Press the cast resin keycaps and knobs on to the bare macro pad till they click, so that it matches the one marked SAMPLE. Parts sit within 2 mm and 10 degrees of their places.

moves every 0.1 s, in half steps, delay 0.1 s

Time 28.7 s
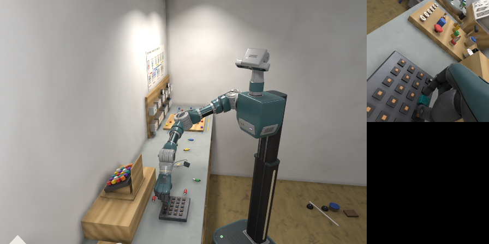C522 R478701489500600500483500401010t516529624i516564625m506545563r490543555l478542551e500636591

Rm500499506l500499503
R502498499i499501500r500498507l501498506
R502488499r500500504l500500503
R503476503t499499500m500500502r500500502l500500503
R505460519500506500500m500500502r500500502l500500502
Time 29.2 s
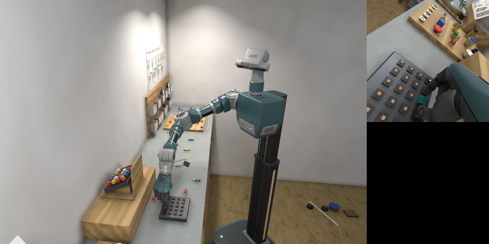C522 R478699489500600500483500401011t516529624i515566626m507544568r490541562l478540556e500636591

R507452540500512500500m500500502e482468547
R509452570500516500500m500500502r500500502e482468576
R512460594500518500500m500500502r500500502l501500501
R514472608500520500500m500500502
R514482610500520500500m500500502r500499501
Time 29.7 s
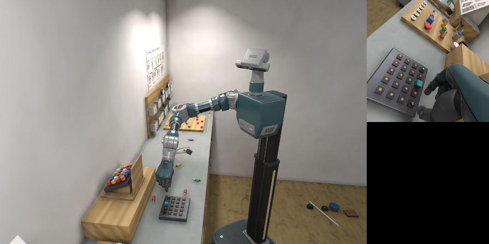C522 R479688505500600500471500404011t515528624i515566626m507543571r490541565l479540559e497630607

R516492612502520499500m500500502l500499501
R516496612502520499500m499500502
R516500612501520498500
R516500612501520498500e537486602
R518500611502520499500e542478600
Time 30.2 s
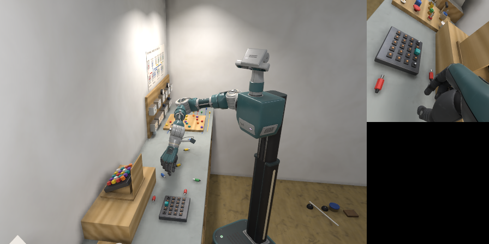C522 R483687535500600500454500411011t515528624i515566626m506543574r490540566l479539560e502628636

R520500611500520500500
R520500611500520500500
R520500611502518499500
R520500611502518499500
R522500610500520500500
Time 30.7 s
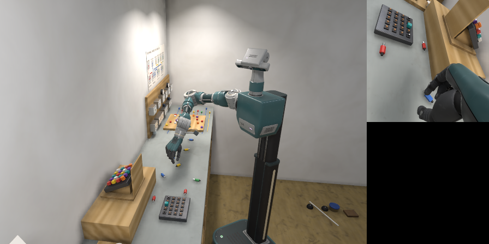C522 R488687565500600500439500421011t515528624i515566626m506543574r490540566l479539560e516622661

R522500610500520500500
R524498610502520499500
R524500610502520499500
R524500610499520498500
R524500610499520498500
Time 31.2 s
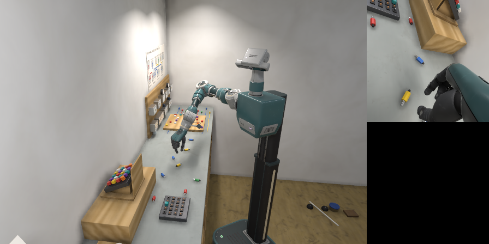C522 R493687594500600500426500433011t515528624i515566626m506543574r490540566l479539560e538611681

R526500609500520500500e598446533
R528500608502520499500
R528500608500520500500
R529500610500520500500
R529500610502520499500
